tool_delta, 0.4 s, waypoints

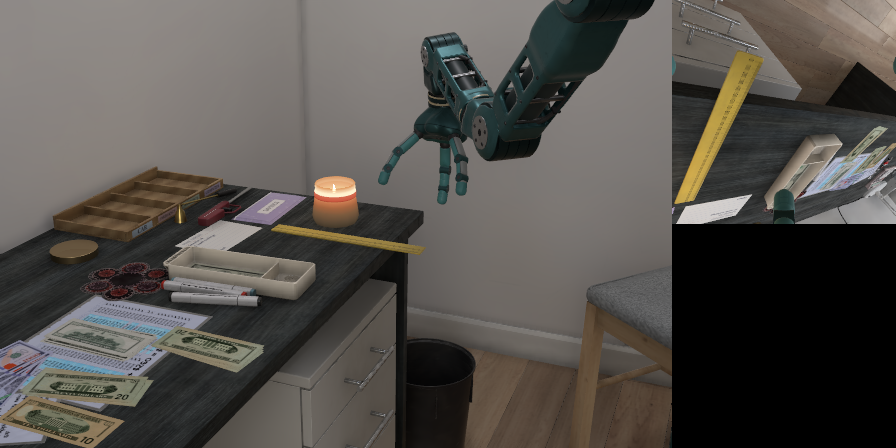R 160 525 1532, -22 87 -44, -39 -50 -78, 148, tips 0 -84 153, 73 42 152, -73 42 152. Camera 644, -1 36 93, 100 2 0

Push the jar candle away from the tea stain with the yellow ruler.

done
